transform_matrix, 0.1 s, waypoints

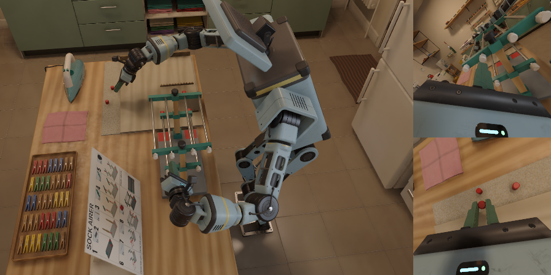R 738 -282 82, 59 9 -80, -7 -99 -16, 17. L 487 364 267, 11 -99 -7, -65 -2 -76, 0. Base. Camera 477 1202 1384, -9 -65 -76, -99 11 2
right matrix: 0.803 -0.067 0.592 0.738 -0.146 -0.986 0.086 -0.282 0.578 -0.156 -0.801 0.082; gripper: 0.017
left matrix: -0.756 -0.646 0.107 0.487 -0.124 -0.019 -0.992 0.364 0.643 -0.763 -0.066 0.267; gripper: 0.000
base: 0.000 0.000 0.000

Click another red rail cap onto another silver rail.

right matrix: 0.794 0.011 0.607 0.658 -0.326 -0.835 0.442 -0.212 0.512 -0.550 -0.660 0.135; gripper: 0.000
left matrix: -0.759 -0.642 0.108 0.487 -0.132 -0.011 -0.991 0.364 0.638 -0.766 -0.076 0.267
base: 0.000 0.001 0.001
